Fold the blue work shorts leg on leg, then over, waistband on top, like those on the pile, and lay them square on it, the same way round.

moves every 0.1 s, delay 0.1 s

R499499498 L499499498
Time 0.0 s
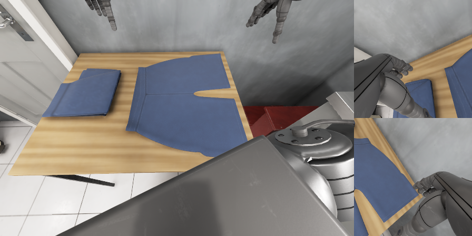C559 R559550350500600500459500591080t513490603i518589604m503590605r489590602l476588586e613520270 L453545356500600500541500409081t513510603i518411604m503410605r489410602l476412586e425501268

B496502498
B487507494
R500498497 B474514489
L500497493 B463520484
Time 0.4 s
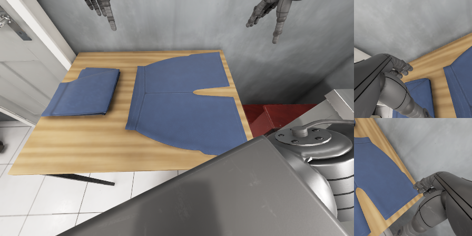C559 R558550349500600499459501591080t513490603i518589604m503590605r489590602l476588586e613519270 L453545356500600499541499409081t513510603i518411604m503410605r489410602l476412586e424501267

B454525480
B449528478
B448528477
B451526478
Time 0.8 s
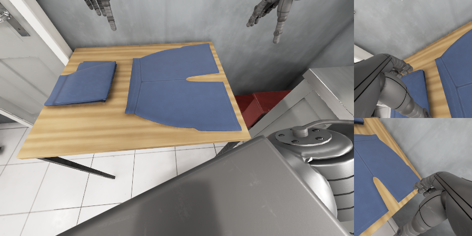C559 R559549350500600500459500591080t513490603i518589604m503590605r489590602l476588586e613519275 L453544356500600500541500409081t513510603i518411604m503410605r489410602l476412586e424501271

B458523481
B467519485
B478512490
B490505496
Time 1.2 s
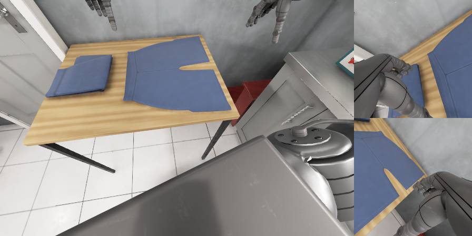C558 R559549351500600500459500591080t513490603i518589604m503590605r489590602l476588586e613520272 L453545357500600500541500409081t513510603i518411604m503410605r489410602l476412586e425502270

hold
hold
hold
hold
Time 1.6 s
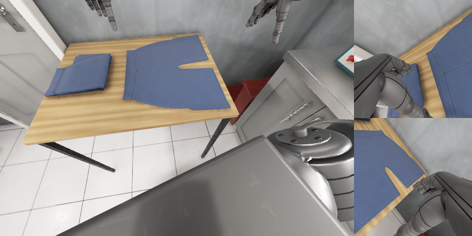C559 R559550350500600499459501591080t513490603i518589604m503590605r489590602l476588586e613520270 L453545357500600499541499409081t513510603i518411604m503410605r489410602l476412586e425502268

hold
hold
hold
hold
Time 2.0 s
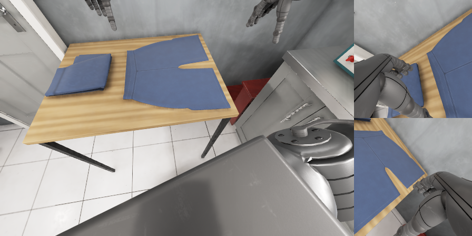C559 R559550350500600500459500591080t513490603i518589604m503590605r489590602l476588586e613520271 L453545356500600500541500409081t513510603i518411604m503410605r489410602l476412586e425501269

hold
hold
hold
hold
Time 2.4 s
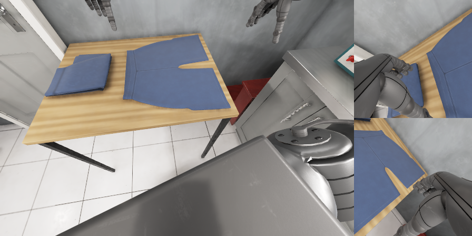C559 R559550350500600500459500591080t513490603i518589604m503590605r489590602l476588586e613520271 L453545356500600500541500409081t513510603i518411604m503410605r489410602l476412586e425501268

R498507498500501500500t500502501i500498501m500498500r500498500l500499501 L498508499500501500500t500498501i500502501m500502500r500502500l500501501
R497515497500502500500t500507501i500493501m500492500r500492500l500495503 L497516499500502500500t500493501i500507501m500508500r500508500l500505503
R496522496500503500500t500511501i500488501m500488500r500488500l500491504 L495525498500503500500t500489501i500512501m500512500r500512500l500509504
R495527495500503500500t500513500i500488500m500488500r500488500l501491504 L494529498500504500500t500487500i500512500m500512500r500512500l501509504
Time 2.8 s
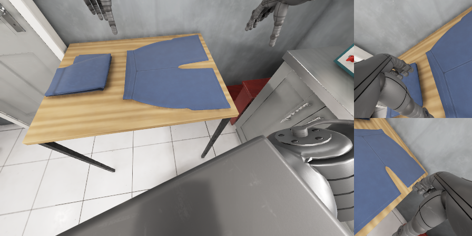C559 R558553350500600500460500592077t513494604i518583606m503584605r490584602l476585588e613520270 L452548356500600500540500408077t513506604i518417606m503416605r490415602l476415588e424502269

R495531494500504500500t500504501i500499500m500499500r500495500l501495502 L493534498500504500500t500495501i500501500m500501500r500505500l500505502
R494535494500505500500t501519500i500492501m500495500r500496500l500496502 L493538498500504500500t501481500i500508501m500505500r500505500l500504502e483518506
R494538494500505500500t500503500i500497500r500497500 L493541499500505500500t500497500i500503500r500503500
R493540493500505500500t500514499i500492500 L492543499500505499500t500486499i500508500
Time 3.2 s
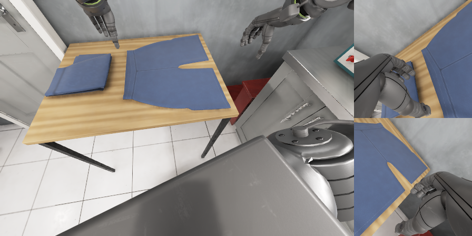C559 R556565348500600500465500594049t513511605i518572606m503575605r490575602l477576591e613519269 L450562356500600499535500406049t513488605i518428606m503425605r490426602l476424591e418508270

R493541493500505500500t499494499i500503499 L492545499500505499500t499506499i500499499e481526508
R493542493501505500500i500502499 L491546498501505500500e481528508
R492543493501505500500 L492547498501506500500e483528507
R492543493500505500500 L491548498500506500500e487525507
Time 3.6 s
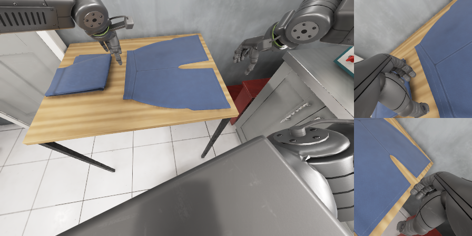C559 R554580347500600500471500596054t512507604i518573605m503573605r490574602l477575592e613520272 L447577356500600500529500404054t512493604i518427605m503427605r490426602l477425592e412516273

R492542493500506500500 L492547498500506500500e490524507
R493541493500506500500 L492546498500505500500e491523506
R493540493500505500500 L492544498500505500500e493522506
R493538493500505500500 L492541499500505500500e494522506
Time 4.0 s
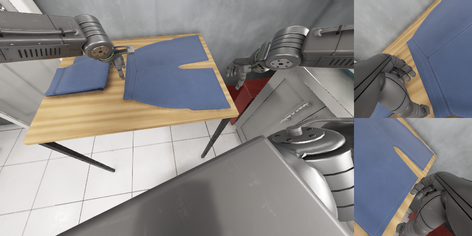C559 R552594345500600500477500597055t512506604i518573605m503573605r490573602l477575592e614525278 L445593356500600500523500403055t512494604i518427605m503427605r490426602l477425592e408524275

R494536494501504500500 L493538498500504500500e495521505
R494532495501504500500 L494535498501504499500e496520505
R495529495500504499500 L494531498501504500500
R496524495 L495526499
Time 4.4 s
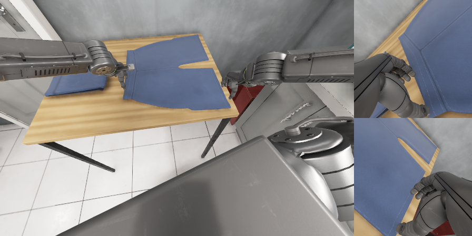C559 R550605343500600500481500598055t512506604i518573605m503573605r490573602l477575592e615531283 L443604356500600500519500402055t512494604i518427605m503427605r490426602l477425592e407529276

R497515496500502500500 L497517499500502500500
L498508499
hold
R500500499
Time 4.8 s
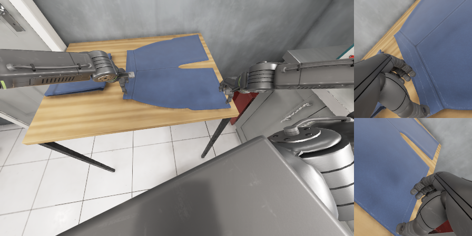C559 R549610343500600500484500599055t512506604i518573605m503573605r490573602l477575592e615535286 L442610356500600500516500401055t512494604i518427605m503427605r490426602l477425592e406533277

hold
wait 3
R499498498 L500499498
hold
L499499498
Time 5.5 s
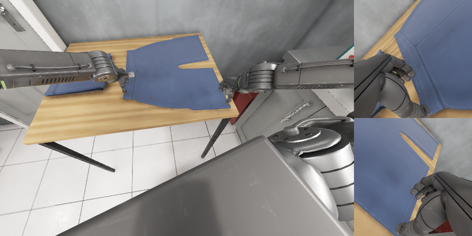C559 R549610343500600500484500599055t512506604i518573605m503573605r490573602l477575592e615535286 L442610356500600500516500401055t512494604i518427605m503427605r490426602l477425592e406533277

R500499498 L499499498
hold
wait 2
R500502497501499500500t501506500i500494500m500495500r500495500l500495500 L500502497501500500500t500494500i500506500m500505500r500505500l500505500
R500505496502498500500 L500505496502500500500
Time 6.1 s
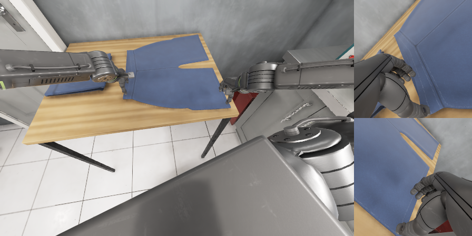C559 R549610342500600500483500599053t512507604i518572605m503572605r490572602l477574592e615535286 L442610356500600500516500401053t512493604i518428605m503428605r490428602l477426592e406533277

R500508494503496500500i500494500m500495500r500495500l500496500 L500508494i500505500m500505500r500505500l500504500
R500510493503495500500t500504500i500495500m500495500r500495500l500496500 L501510492503500500500t500496500i500505500m500505500r500505500l500504500
R500512492503495500500t500504500i500498500m500499500l500496500 L501512491503500501500t501496500i500503500m500501500l500504500
R500513492503494501500t501518497i500491499m500495499 L501513491504500501500t501482497i500509499m500505499r500503500
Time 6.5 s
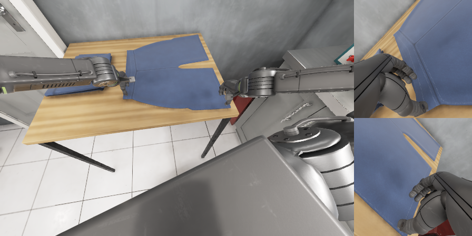C559 R550613341500600503479497598040t513513604i518565605m503566605r490566602l477567592e615535286 L442613354499600503516503401040t512487604i518435605m504434605r490434602l477433592e405535276

R500513491503494501500t500502500i500499500m500499500 L501513491504500500500t500498500i500501500m500501500
R500512492504494501500t501513497i500492499m500494499 L501513492504500500500t501487498i500507499m500506499
R500511492503495501500t499493501i500503501m500500501 L501511493503500500500t500508501i500497500m500500501e498506500
R500509493502496501500m500501500 L500509493m500499500
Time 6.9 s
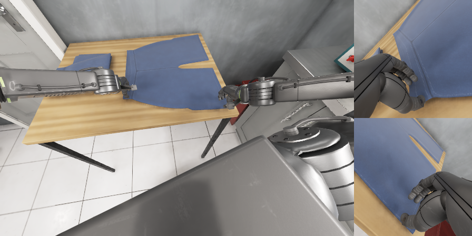C559 R550617339498600507473493596024t513524603i518559604m503562605r490565602l477566592e615535285 L443617352499600507516507402025t513476603i518440605m504438605r490435602l477434592e403537276

L500505495502500500500
R500502497501499500500 Li500498501m500499500
R500500498
hold
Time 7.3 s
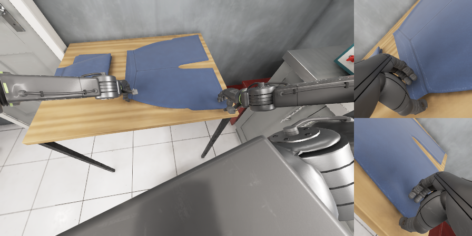C559 R550619338497600508470491595036t512515604i518564605m503564605r490565602l477566592e615536285 L443619351499600509516509402037t513485604i518436606m503436605r490435602l477434592e403539276

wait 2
R500501499 L500501499
R500502499 L500502499
R500503499 L500503499
R500502499 L499503499
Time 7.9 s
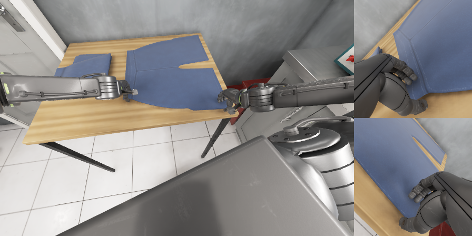C559 R550620338497600508470491595036t512515604i518564605m503564605r490565602l477566592e615536285 L443620351499600509516509402037t513486604i518436606m503436605r490435602l477434592e403539276

hold
R499500499
R499500499
hold
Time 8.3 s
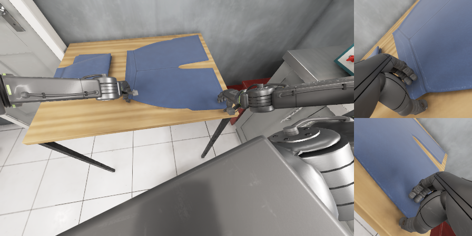C559 R550620338497600508470491595036t512515604i518564605m503564605r490565602l477566592e615537286 L443620351499600509516509402037t513486604i518436606m503436605r490435602l477434592e403540276

hold
R500500499 L500500499
R500501499 L500501499
R500502498 L500502499
Rt500499500 L500502499
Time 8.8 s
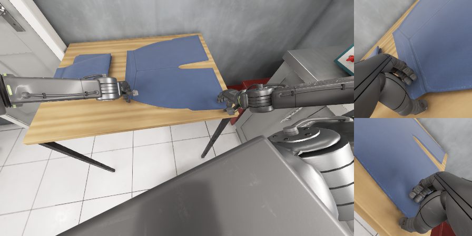C559 R550621338497600508470491595036t512515604i518564605m503564605r490565602l477566592e615537286 L443621351499600509516509402037t513486604i518436606m503436605r490435602l477434592e403540276

hold
Rt501498501
R499502500t501497501
Lt500500501
Rt501496501
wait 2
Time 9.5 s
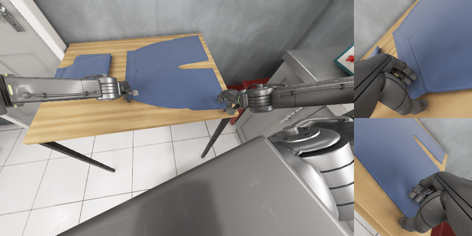C559 R550621338498600508470492595035t512516605i518564605m503564605r490565602l477566592e615537286 L443621352499600509516509402037t512485605i518436606m503436605r490435602l477434592e403540277

R499502500t501501500i500498500r500495500l500496500 L499502500t500497500i500503500m500501500r500505500l500505500
R499501501t501509499i500495499m500498500r500493500l500494500 L499501501t501490498i500506499m500503499r500507500l500506500
R499501502t502522495i500488498m500494499 L499501502t502478494i500512497m500506498l500505500
R499501503t503527492i500487497m500493498l500497500 L499501502t502475493i500513497m500507499r500504500l500504500
R498500502t504530486i499483495m500489497r500496500l500496500 L499500502t503472488i499516495m500510498r500503500l500504500
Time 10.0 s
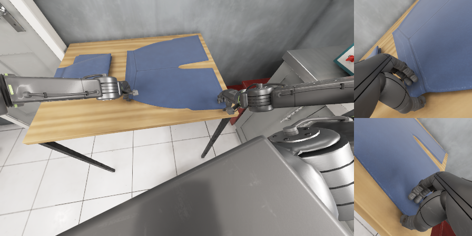C559 R550621339498600508470492595016t513529602i518555604m503561604r490558602l477561592e615538286 L443621352499600509516509402016t514471602i518444604m504440604r490442602l477440592e403540277

R498499501t502514494i499490497m500492499r500495500l500495500 L499499501t503476488i499516495m500511498r500504500l500504500
R498499501t500504499i500494499r500495500l500494500 L499499501t502483492r500505500l500505500
R499499502t498481508i501505503m500503503r500499500l501499500 L499500502t501487494i500513496r500505500l500505500
R499499502m500502502 L499500502t501490495i500513496m500504499r500505500l501505500
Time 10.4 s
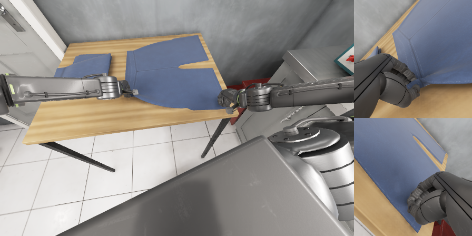C559 R549621339497600508470491595000t514542598i517549603m503552603r490553602l476555592e615539287 L443621353499600509516509402000t514460600i517448604m503448603r490447602l476445592e403540277

R499499502t499486505i500503501m500500501r500499500l500499500 L499500502t500493497i500511497m500503500
R499499502t500499501m500501500r500495500l500495500 L499500502r500503500l500503500
R499500502t501508498i500496499m500499500 L499500502t501489495i500513496m500504499
R499500502t502521492i499489496m500496498 L499500502t503478486i500520492m501508497r500502500l500502500
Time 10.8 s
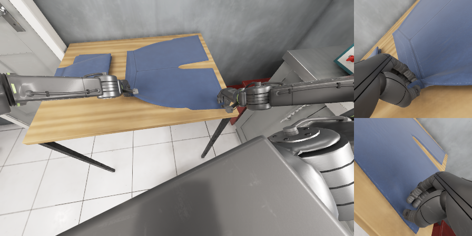C559 R549621340497600508470491595011t513530604i518552605m503554605r490551602l477552592e615539287 L442621354499600509516509402000t515461600i517448605m503449604r490451603l477450592e404541277

R498500503t504531483i499483493m500491497 L499500503t503475484i499521491m501509497r500502500
R498500502t504528482i499483492m500491496r500499500l500499500 L499500503
Rr500498500l500498500 Lt503474483i499522490m500508497r500502500l500501500
R499499500t505520486i498482492m501495498r500498500l500498500 Lt503474483m500509496l500502500e500504501
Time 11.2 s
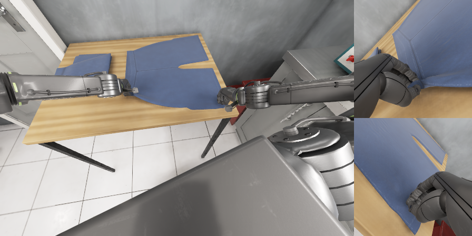C559 R548621341497600508470491595000t513547597i519546603m503547602r490549602l477550592e615540288 L442621355499600509516509402000t515460600i520449605m504451604r490453603l477451592e404541278

R499499500t500484509i498504503m500501503r500495500l500495500 L499500500i497523490r500502499
Rt499481512i499507505m500502504r500495500l500495500 Li499524489l500502500
Rt500483511i499504504m500500503r500494500l500494500 Lt504474482m500509496r500502500
Rt501487508i499499501m500497501r500494500l500494500 Lt504473482
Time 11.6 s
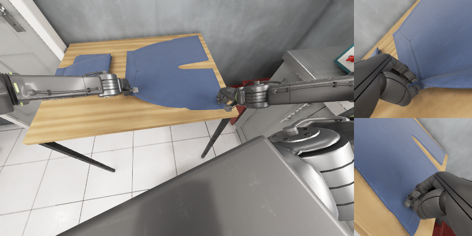C559 R548621342497600508470491595000t512551597i519544604m503545604r490544603l477545592e615540288 L442621355499600509516509402000t514460600i518448605m504452604r490455602l477454592e404542277

Rt501489507i499496500m500496501 Li498524489
Rt501490505i499495499m500495500
Rm501494500 Li498525489
R500500499t502503499i498488495m501494497 L500499499m500510496l500501500
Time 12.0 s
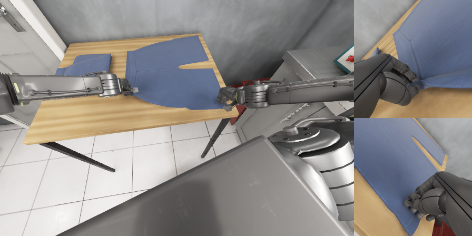C559 R548621342497600509470491595000t511549601i519545606m503542606r490539603l476540592e615540288 L442621355499600509516509402000t515460601i519449606m504452604r490455603l477454592e404542278

Rt504518490i497481491m501490494
Rt507530479i496475486m502487492 Lt504472481i498525488r500502499
L499500499i498526488m501510495l500501500
hold
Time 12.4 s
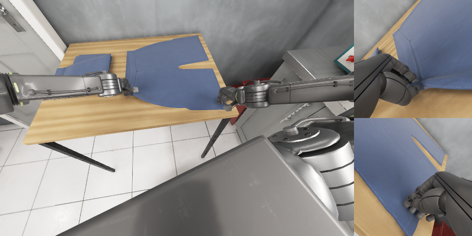C559 R548621342497600508470491595000t512552600i519542605m504540605r490538603l477540592e615540288 L442621355499600509516509402000t514460601i518449606m502453605r489456602l477455592e404541277

hold
Rt507522483m501494496 Lt505471481
Lm502510495
Lr500502500l500501500
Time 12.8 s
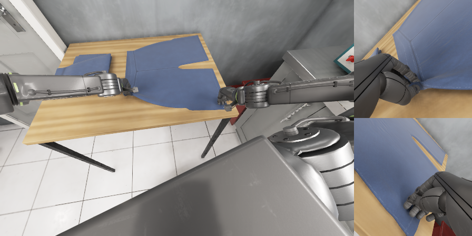C559 R548621342497600508470491595000t511556598i518540605m504534602r490538603l477540592e615540288 L442621355499600509516509402000t514459601i519449606m502453604r489456602l477456592e404542277

R499499499 Lt505471480i497526487m502511495
hold
hold
hold
hold
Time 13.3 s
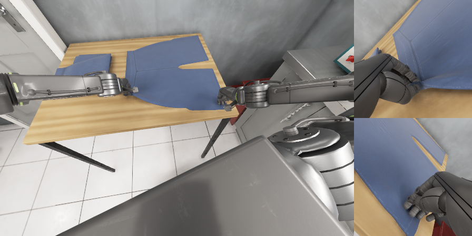C559 R548621342497600508470491595000t511556598i518540605m504534602r490538603l477540592e615540288 L442621355499600509516509402000t514459601i519449606m505453605r489458602l476457592e404541277

hold
R500496499
R499492498t506518487i497481490m501496498
R499489498t504505497i498491496m500505502r499508501l498506501
R499489498t502479506i500511501m499521504r498521502l497518502
Rt501456507i501524501m498534504r498526500l500528500
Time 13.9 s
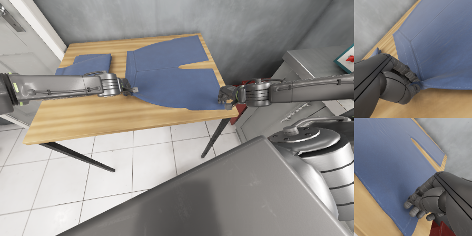C559 R548618341497600508470491595000t511555597i517543605m504536601r488547604l474547593e615538287 L442621355499600509516509402000t514459601i519449606m505453605r489458602l476457592e404541277

R499496498t501457508i501527501m499531505r500523499l502524499
R499498498501500500500t499458510i502528502m498531506r502513498l502515498
Rt501469504i500519500m501517501r502507499l502507499
R499499498l501503499
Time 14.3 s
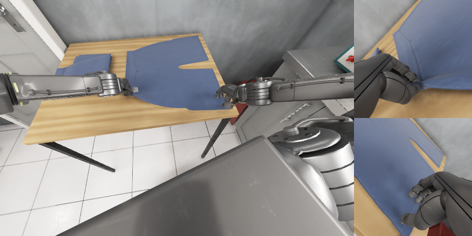C559 R548617341497600509470491595037t512517605i519567606m502566606r489569602l476571592e615538287 L442621355499600509516509402000t514459601i519449606m505453605r489458602l476457592e404542277

Rt501494499i498502500
R498499497i499500500
hold
hold
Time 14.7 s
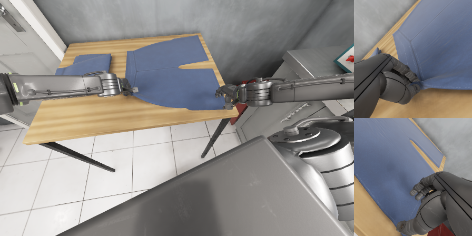C559 R548617341497600509470491595050t512508605i518571605m503571605r490571602l477573592e615538287 L442621355499600509516509402000t514459601i519449606m505453605r489458602l476457592e404542277

R499499498501500500500
hold
R499500497
hold
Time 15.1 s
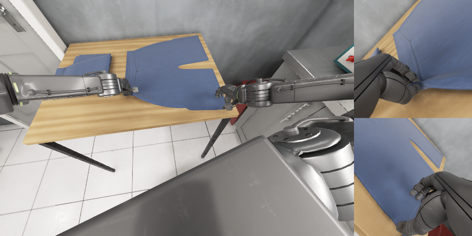C559 R547617341497599510470490595050t512508605i518570605m503571605r490571602l477573592e615538286 L442621355499600509516509402000t514459601i519449606m505453605r489458602l476457592e404542277

hold
R499501498
R499502498
R499504499
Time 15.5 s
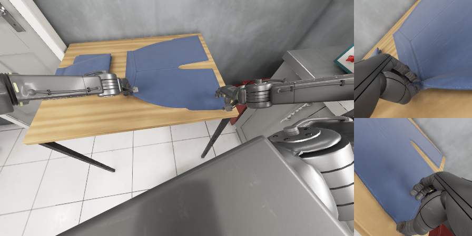C559 R547618340497599510470490595050t512508605i518570605m503571605r490571602l477573592e615538287 L442621355499600509516509402000t514459601i519449606m505453605r489458602l476457592e404542277

R500505499
R500506499
R499507499
R499506499
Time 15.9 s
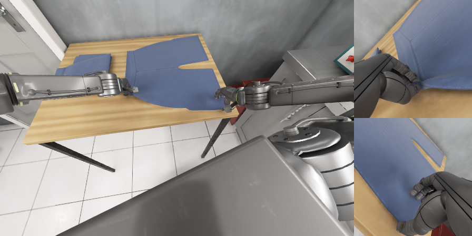C559 R547620340497599510470490595050t512508605i518570605m503571605r490571602l477573592e615540287 L442621355499600509516509402000t514459601i519449606m505453605r489458602l476457592e404542277

R499505499
hold
hold
hold
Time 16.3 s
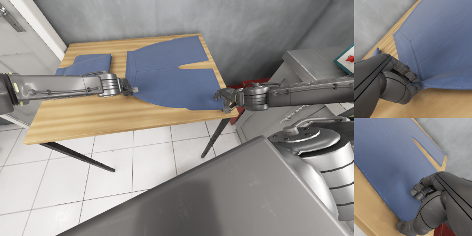C559 R547621340497600510470490595049t512508604i518570605m503571605r490571602l477573592e615540288 L442621355499600509516509402000t514459601i519449606m505453605r489458602l476457592e404542278

R500503499499500500500 Lt504474482i497525488m499510495
R500503500498500500500 Lt503479488i497522491m499508496
R500503500497500499500t501499500 Lt502483491i497519492m500507497
R499503500497500499500t501501500i500498500m500498500r500498500l500498500 Lt502485493i497517493m501507497
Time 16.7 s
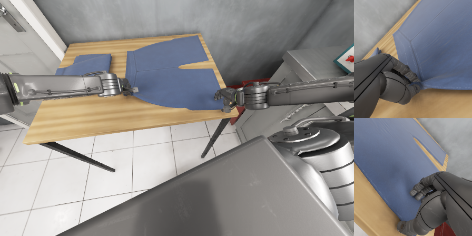C559 R547621340498600507470492595049t512509604i518570605m503571605r490571602l477573592e615540288 L442621356499600509516509402000t514460601i519449607m503452605r489458602l476457592e404542278

R499502501t501505500i500497500m500499500 Lt502487494i499517494m501506498r500501500
R499502501t501511500i500494500m500497500r500494500l500494500 Lt503488495i503516495
R499502502t501517498i500492499m500496499 Lt502489496m501506498
R499502503t501517498m500496499r500496500l500496500 Lt501489496i499514495
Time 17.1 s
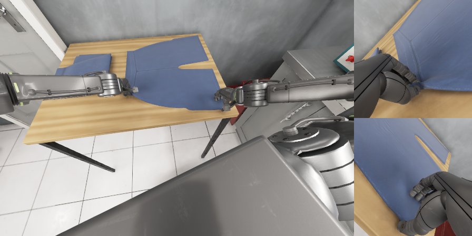C559 R547621341498600505470495595040t512514604i518564605m503568605r490566602l477567592e615541289 L442621356499600509516509402000t513461602i519450607m503452606r489458602l476457592e404542278

R499501503t501515497i500494499m500495499r500496500l500496500 Lt501489495l500501500
R499501503t501510498i500494500m500494500r500495500l500495500 Lr500501500
R498500502i500494500m500495500r500495500l500495500
R498500502t500504500i499495500m500495500r500495500l500496500 Lt502490496
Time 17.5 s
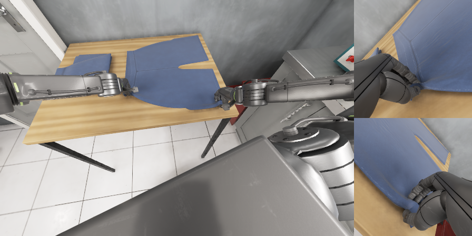C559 R547621342498600505470495595020t514528602i518559604m503563604r490561602l477562592e615542289 L442621355499600509516509402000t513461602i518450607m504453606r489459602l476457592e404542278

R499500502i500496500m500496500r500496500l500496500
R499500502t500503500i500496499m500496500r500496500l500496500
R499500502m500496500r500496500l500496500
R499500502t500503500i500496500l500497500
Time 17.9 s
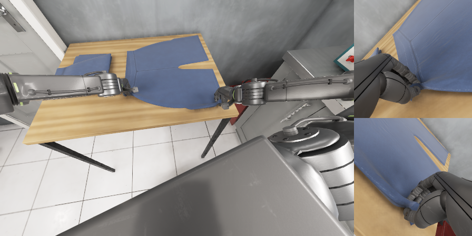C559 R546621343498600505470494595012t514532602i518554604m503558604r490555602l476557592e615543290 L442621355499600509516509402000t513461603i518450607m504453606r489459603l476458592e404542277

R499500502t500504499i500496500m500497500r500497500l500497500
Rt500504499i500496500m500497500
R499500502t500505498i500496499m500496499r500497500l500497500
Rt500504499m500497500r500497500
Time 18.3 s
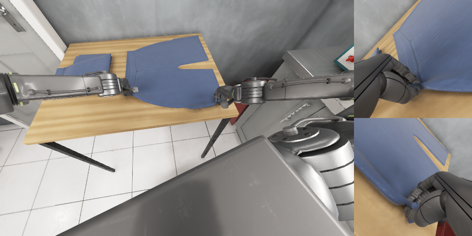C559 R546621344498600505470494595006t514534601i518551604m503555604r490552602l476553592e615543290 L442621355499600509516509402000t513461603i518450607m504453606r489459603l476458592e404542278

R499500501t499501500i500498500
Rt499498501i500500501m500499500l501499500
Rt499497501r500499500l501499500
Rt499497501i500501500r500498500l500498500
Rt499497501i500502500
Rm500500501
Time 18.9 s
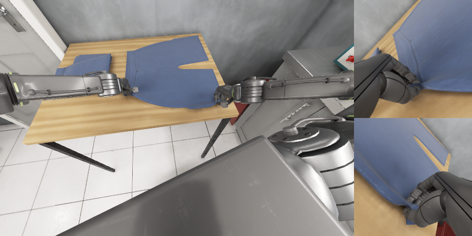C559 R546621344498600505470494595009t513530603i518551604m503553605r490549603l476550592e615543290 L442621355499600509516509402000t513461603i518450607m504453606r489459603l476458592e404542278

Rt500497501i500502501
Rt500498501
R499501500t500503499i500499500m500499500
R499501501t501509497i500496499m500497499
R499501502t501512496i500495498m500497499
R499500502
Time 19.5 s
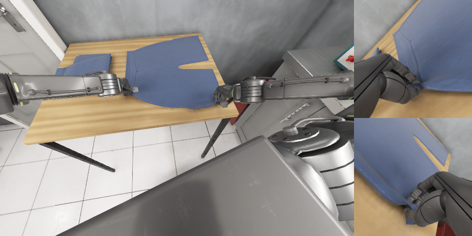C559 R546621344498600505470494595005t514533602i518549604m503552604r490548602l476550592e615544291 L442621355499600509516509402000t513461603i518450607m504453606r489459603l476458592e404542278

R499500502r500499500l500499500
R499500502
hold
Ri499495499m500498500
